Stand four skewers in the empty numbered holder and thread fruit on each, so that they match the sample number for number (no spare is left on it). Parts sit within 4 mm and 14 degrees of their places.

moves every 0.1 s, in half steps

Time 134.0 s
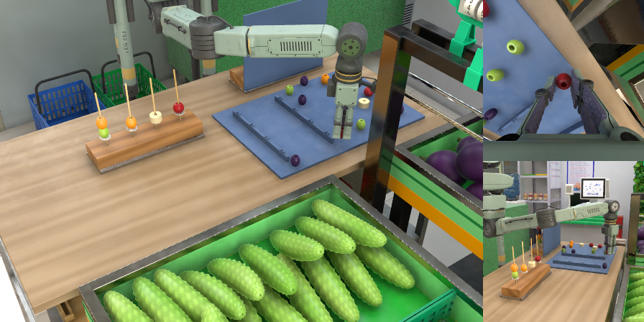C537 R560710569500600500486500401026e475662598

R414414500500508500500
R387442501502512501500e390472476
R372458501504518502500e375478480
R368460501504522502500e375480489
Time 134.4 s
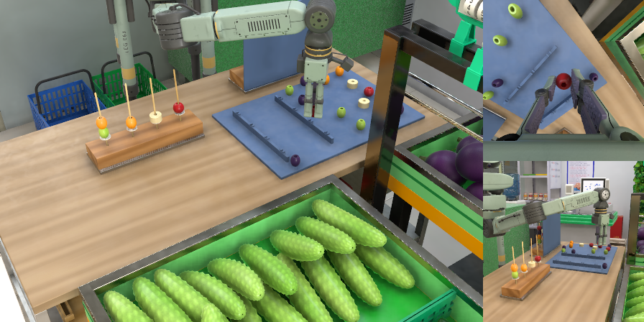C537 R539696570501600499478499402026e453654594

R368460501502524501500
R369462502502524501500
R369464502501524503500
R369464502503524503500
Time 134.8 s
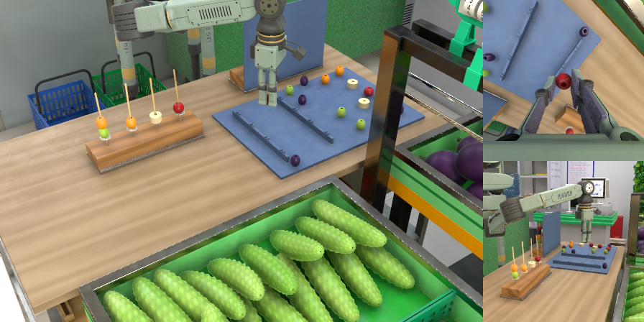C537 R511687570501600499461499408026e427649596

R369466502504524502500
R368466501502526501500
R368466501502526501500
R369468502502524501500
